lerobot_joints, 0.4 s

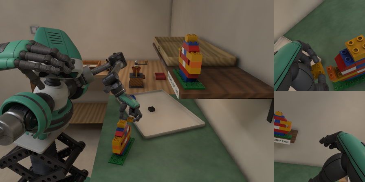R joints 14 92 73 91 105 -82 23, 404 -441 464, 58 42 -70, 80 -12 59, 96, tips 15 -12 123, 21 106 124, 4 106 125, -13 107 122, -28 104 102. L joints 130 32 -95 118 75 -77 92, 492 -23 100, 0 -16 -99, -100 2 0, 16, tips 18 -25 107, 17 -67 108, 6 -45 62, -10 -43 56, -22 -42 51. Torso joints 132. Base. Camera 683 -865 621, -17 91 -39, 98 19 1
{"right_j1.pos": 13.7, "right_j2.pos": 92.2, "right_j3.pos": 72.9, "right_j4.pos": 91.3, "right_j5.pos": 105.3, "right_j6.pos": -82.2, "right_j7.pos": 22.6, "right_grip.pos": 100, "right_thumb_x.pos": 14.9, "right_thumb_y.pos": -12.0, "right_thumb_z.pos": 123.1, "right_index_x.pos": 21.1, "right_index_y.pos": 105.7, "right_index_z.pos": 124.2, "right_middle_x.pos": 3.9, "right_middle_y.pos": 106.4, "right_middle_z.pos": 125.3, "right_ring_x.pos": -12.5, "right_ring_y.pos": 106.7, "right_ring_z.pos": 121.6, "right_little_x.pos": -28.2, "right_little_y.pos": 104.4, "right_little_z.pos": 102.2, "left_j1.pos": 130.3, "left_j2.pos": 31.9, "left_j3.pos": -94.6, "left_j4.pos": 117.8, "left_j5.pos": 75.0, "left_j6.pos": -77.0, "left_j7.pos": 91.8, "left_grip.pos": 17, "left_thumb_x.pos": 17.5, "left_thumb_y.pos": -24.6, "left_thumb_z.pos": 107.1, "left_index_x.pos": 17.4, "left_index_y.pos": -66.7, "left_index_z.pos": 107.8, "left_middle_x.pos": 6.4, "left_middle_y.pos": -44.9, "left_middle_z.pos": 62.4, "left_ring_x.pos": -10.1, "left_ring_y.pos": -42.5, "left_ring_z.pos": 55.9, "left_little_x.pos": -21.8, "left_little_y.pos": -41.8, "left_little_z.pos": 51.2, "t1.pos": 132.5, "forward.pos": 0.0, "left.pos": 0.0, "turn_left.pos": 0.0}

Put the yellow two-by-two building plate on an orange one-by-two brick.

{"right_j1.pos": 13.7, "right_j2.pos": 92.1, "right_j3.pos": 72.9, "right_j4.pos": 91.3, "right_j5.pos": 105.3, "right_j6.pos": -82.2, "right_j7.pos": 22.5, "right_grip.pos": 100, "right_thumb_x.pos": 14.9, "right_thumb_y.pos": -12.0, "right_thumb_z.pos": 123.1, "right_index_x.pos": 21.1, "right_index_y.pos": 105.6, "right_index_z.pos": 124.2, "right_middle_x.pos": 3.9, "right_middle_y.pos": 106.3, "right_middle_z.pos": 125.3, "right_ring_x.pos": -12.6, "right_ring_y.pos": 106.7, "right_ring_z.pos": 121.6, "right_little_x.pos": -28.2, "right_little_y.pos": 104.3, "right_little_z.pos": 102.2, "left_j1.pos": 129.4, "left_j2.pos": 29.5, "left_j3.pos": -93.8, "left_j4.pos": 118.0, "left_j5.pos": 74.9, "left_j6.pos": -76.5, "left_j7.pos": 92.3, "left_grip.pos": 14, "left_thumb_x.pos": 16.5, "left_thumb_y.pos": -25.6, "left_thumb_z.pos": 105.1, "left_index_x.pos": 18.4, "left_index_y.pos": -63.7, "left_index_z.pos": 106.8, "left_middle_x.pos": 6.4, "left_middle_y.pos": -44.9, "left_middle_z.pos": 63.4, "left_ring_x.pos": -10.6, "left_ring_y.pos": -42.1, "left_ring_z.pos": 56.3, "left_little_x.pos": -21.3, "left_little_y.pos": -41.4, "left_little_z.pos": 51.7, "t1.pos": 132.3, "forward.pos": 0.0, "left.pos": 0.0, "turn_left.pos": 0.0}
